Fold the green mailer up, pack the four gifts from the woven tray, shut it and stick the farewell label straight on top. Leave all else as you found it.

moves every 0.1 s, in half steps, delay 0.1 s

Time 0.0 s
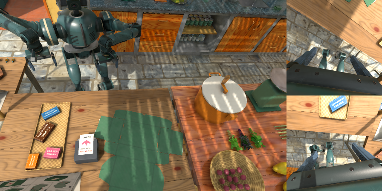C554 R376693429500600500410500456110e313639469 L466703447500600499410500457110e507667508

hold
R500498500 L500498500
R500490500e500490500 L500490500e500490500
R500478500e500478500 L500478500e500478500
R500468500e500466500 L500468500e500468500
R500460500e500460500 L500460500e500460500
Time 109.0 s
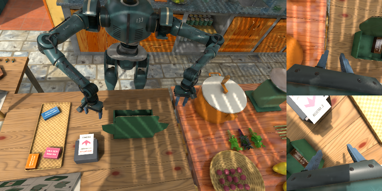C554 R450725371498599487407503536079e400639419 L581701382500597474400500500036e625639457

R392504516506522499500e437496546
R392502514504522501500e441494548
R392502514503522500500e449496547
R391504515504522498500
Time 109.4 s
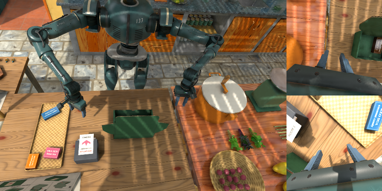C554 R427726374497600491414502551079e386638429 L581701382500597474400500500036e625639457

R391502515504522498500
R391506515506522499500
R392502514504522501500
R393502515504522501500
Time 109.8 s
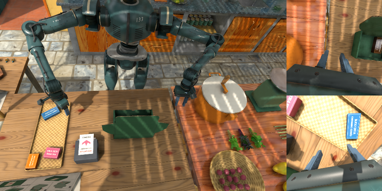C554 R404727377497600494423501564079e376638439 L581701382500597474400500500036e625638457

R393502515504522498500e476496537
R399502514504520498500
R435500508502512501500
hold
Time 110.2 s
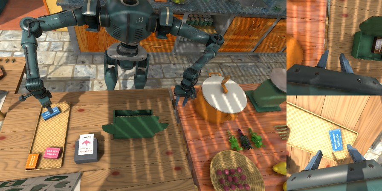C554 R382727380498600497434500575079e371638447 L581701382500597474400500500036e625639457

hold
R501502498500500500500
R500502500
R500506500500500500496
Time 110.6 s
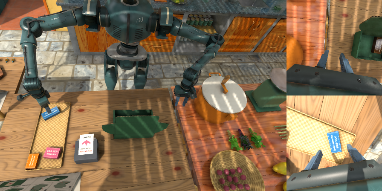C554 R382728380497600497434500575079e371639448 L581701382500597474400500500036e625639457

R499538504500504500500
R498570506500506500500
R499576504500504500500
R500562500
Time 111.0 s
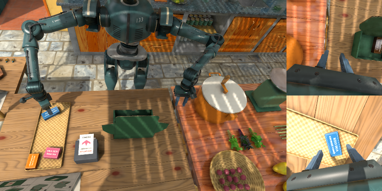C554 R381737381497600498436500577075e372642446 L581701382500597474400500500036e625639457

R498552499
R497548500e514520483
R498530499
hold
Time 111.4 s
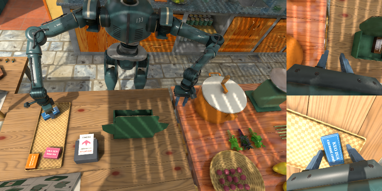C554 R381749381497600498436500577075e375648442 L581701382500597474400500500036e625639457

hold
R502500501500500500465
R500500500
hold
hold
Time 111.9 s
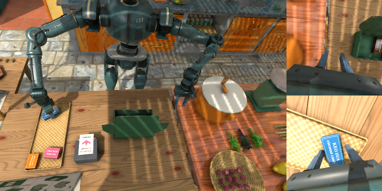C554 R381749381497600498436500577066e376648442 L581701382500597474400500500036e625639457

hold
hold
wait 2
R500494500
R503462500500496500500
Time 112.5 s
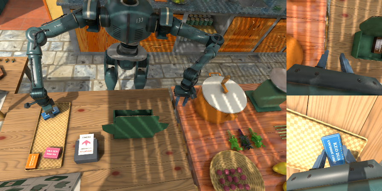C554 R381749381497600498436500577049e376648442 L581701382500597474400500500036e625639457

R510428500500492500500
R532426496500488500500
R559444490500488500500
R584464486500488500500e512478479
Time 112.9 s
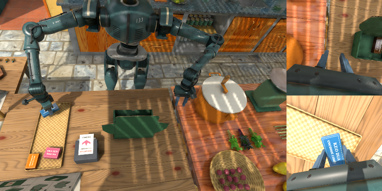C554 R384737381497600497432500574049e373643445 L581701382500597474400500500036e625639457

R600474483500486500500
R608480484500486500500
R608482484501486498500
R608482484501486498500e539494452
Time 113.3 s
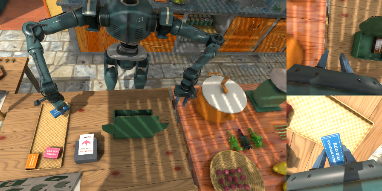C554 R404731378497600497425500567049e377640439 L581701382500597474400500500036e625638457

R607482485500486500500e546490449
R609482485500486500500
R609480485500486500500
R607484485500484500500
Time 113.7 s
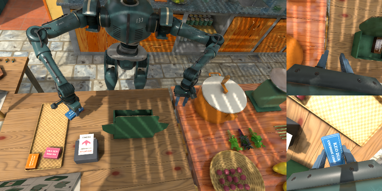C554 R427727374498600497419500559049e386638429 L581700382500596474400500500036e625639457

R606482482500484500500e565496453
R608482484501486498500e567496457
R609480485500486497500e570496461
R607482485498486499500e576498463
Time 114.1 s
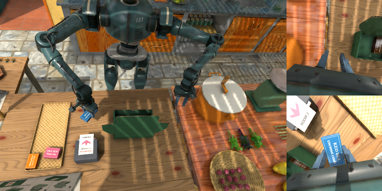C554 R450723371498600497413500549049e400638419 L581701382500597474400500500036e625639457

R608482484500486500500
R609488485500486500500
R608494486498486499500
R607508488498486499500
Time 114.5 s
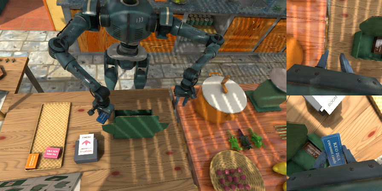C554 R473720368498600497408500540049e417639411 L581701382500597474400500500036e625639457

R597516491500486500500e594520489
R562512495
R523504499
R500500500498500499500
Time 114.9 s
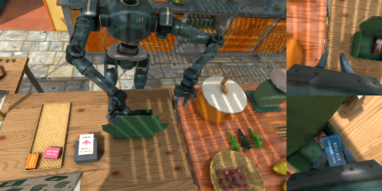C554 R492722366499600497405500531049e435643409 L581701382500597474400500500036e625639457

hold
hold
B500497508
B500492523
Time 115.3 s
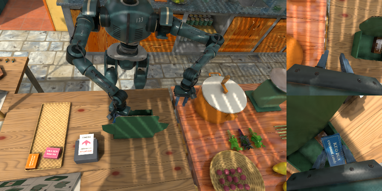C554 R492722366499600496405500531049e435643409 L581701382500597474400500500036e625639457

B501486541
B502481555
B502477564
B502476569
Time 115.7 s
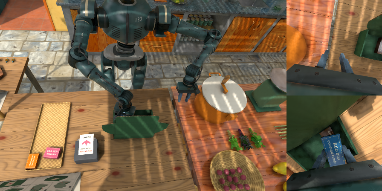C554 R501722366500600496402500521049e440643402 L588701391503597474401500490036e623639470

B502476569
B502477565
B502480557
B502485544
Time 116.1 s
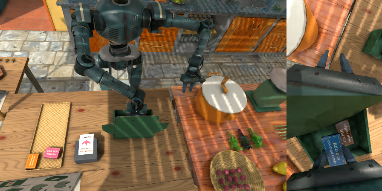C554 R518722368500600496400500501049e450643392 L597701411508597475405500470036e616639495

B501491529
R501500498
hold
hold
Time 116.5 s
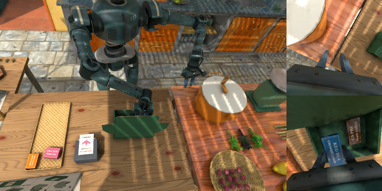C554 R525722370501600496400500492049e456643388 L601701420510597476408500461036e611639506

hold
hold
hold
R507514480
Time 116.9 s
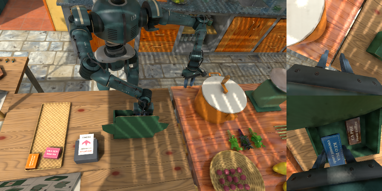C554 R525722370501600496400500492049e456643388 L601701420510597476408500461036e612639506

R512530462
R512558467
R507578480
R503590490
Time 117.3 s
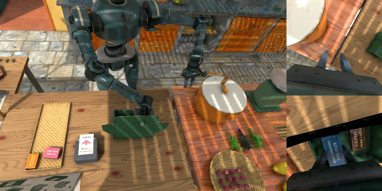C554 R527731364500600497400500492049e460648391 L601701420510597476408500461036e612639506

R500586493
R500564497
R500538500
R500520500
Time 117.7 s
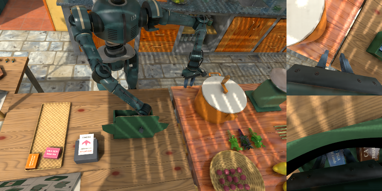C554 R527747363501600497400500492049e466660397 L601701420510597476408500461036e612639506

R500512500
hold
R502502501500500500514
R502502501500500500513
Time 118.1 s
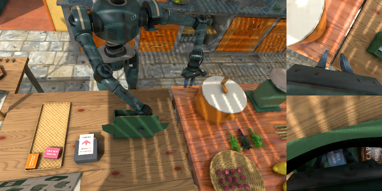C554 R527749363501600496400500492050e468662399 L601701420510597476408500461036e612639506

R500502500
hold
R500496500
R500472500
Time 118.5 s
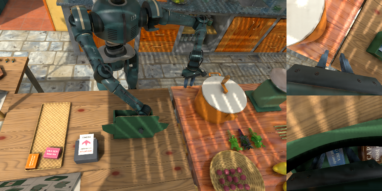C554 R527749363501600496400500492062e468663399 L601701420510597476408500461036e612639506

R500442500500500500540e476454468
R499418502500500500540e471436462
R495408507497502500538
R481418506
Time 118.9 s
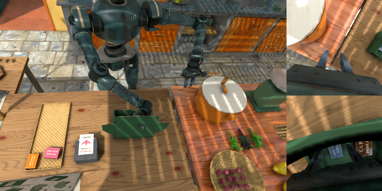C554 R527736364501600496400500492081e464654394 L601701420510597476408500461036e612639506

R462434502497502500500
R434456497
R413470494500504500500e411460470
R400482492497504500500
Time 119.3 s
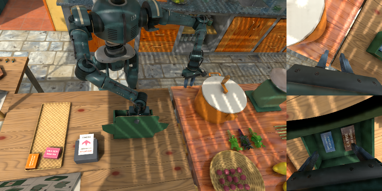C554 R517723364500600493400500493105e451643386 L601701420510597476408500461036e612639506

R395486491
R394488493497502500500
R394488493497504500500
R397486493e405476506 Le500502500
